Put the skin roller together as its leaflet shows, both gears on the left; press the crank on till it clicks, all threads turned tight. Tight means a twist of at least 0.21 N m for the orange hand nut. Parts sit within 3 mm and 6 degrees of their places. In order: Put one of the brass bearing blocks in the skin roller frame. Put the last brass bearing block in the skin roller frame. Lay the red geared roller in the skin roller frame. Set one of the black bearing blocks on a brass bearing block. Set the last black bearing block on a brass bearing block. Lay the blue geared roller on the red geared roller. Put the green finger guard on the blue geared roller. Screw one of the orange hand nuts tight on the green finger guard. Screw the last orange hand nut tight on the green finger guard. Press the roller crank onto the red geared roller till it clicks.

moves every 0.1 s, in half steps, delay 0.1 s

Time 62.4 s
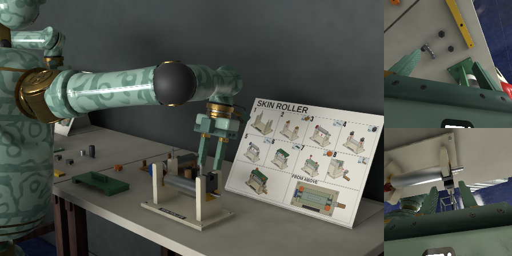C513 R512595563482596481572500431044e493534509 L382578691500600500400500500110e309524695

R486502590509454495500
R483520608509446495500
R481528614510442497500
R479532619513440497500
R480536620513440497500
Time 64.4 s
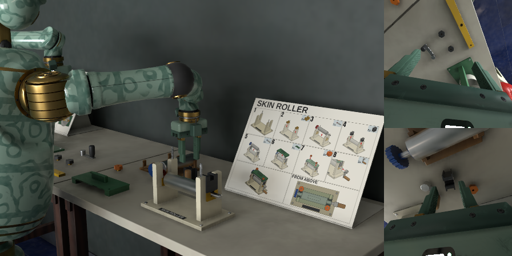C513 R500615641500600500580500559044e492541572 L382578691500600500400500500110e309524695

R502540499
R502538499
R502534499502500499500
R499528498
R499516498
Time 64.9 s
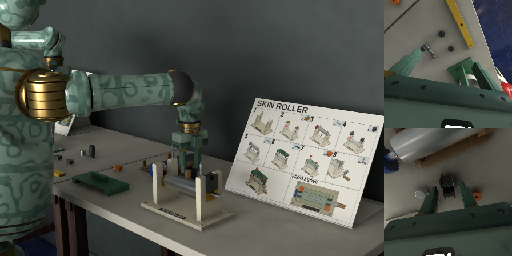C513 R500624640501600500580499559044e491547573 L382578691500600500400500500110e309524695

hold
R500500500
R500500500500500500460
R500498500500500500460
R499498498500500500464
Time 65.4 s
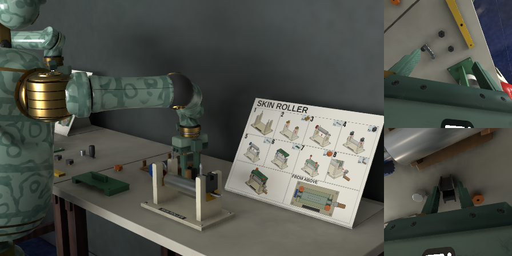C513 R500627640501600501580499560023e491548573 L382578691500600500400500500110e309524695

hold
hold
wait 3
R500476500500504500500
R499452498500512500500
R494426492500532500500
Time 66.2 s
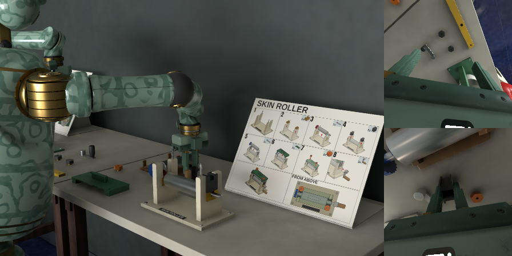C513 R501623641501600501582499558023e491547572 L382578691500600500400500500110e309524695

R485410481500550500500
R473404463498560501500
R460408442498566501500
R452420426498568501500
R450430414497570502500
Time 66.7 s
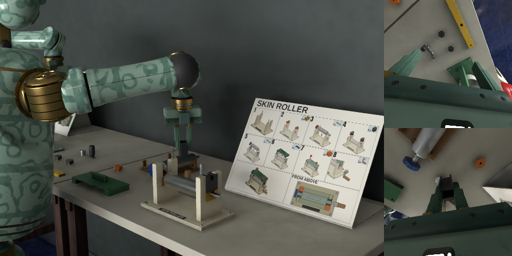C513 R494601631502600501599498512023e495534562 L382578691500600500400500500110e309524695

R451438406497570502500
R455442401496570501500
R465442398496568501500
R477446399498566501500
R491462405498558501500
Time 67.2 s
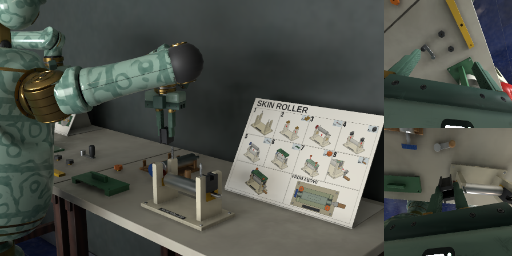C513 R483585606501600500587499451023e497527539 L382578691500600500400500500110e309524695

R503484419496546501500
R508508448496526501500
R506526478
R502522493500502500500
hold
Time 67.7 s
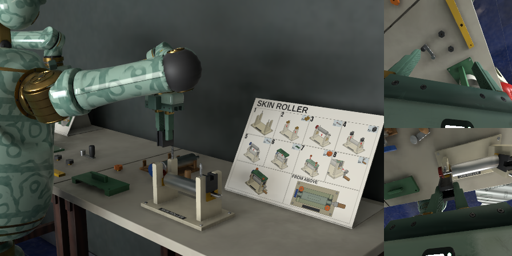C513 R483585592501600499571499429023e496529522 L382578691500600500400500500110e309524695

hold
hold
R497520500
R497540500
R496544498
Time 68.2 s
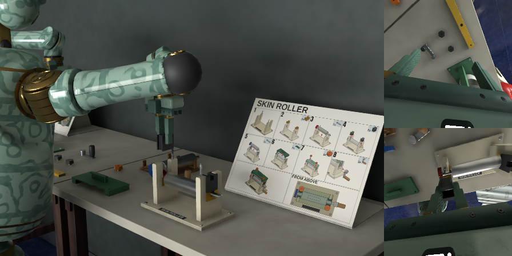C513 R483588592501600499570499429023e496530522 L382578691500600500400500500110e309524695

R497538500503500500500
R499532498
R499532498
R499538498
R497544500
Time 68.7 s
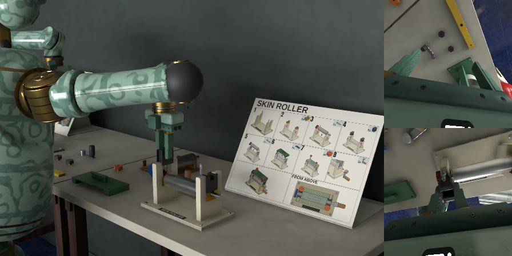C513 R483599592501600500570500429023e497535522 L382578691500600500400500500110e309524695

R497540500
R499530498
R499516498
hold
hold
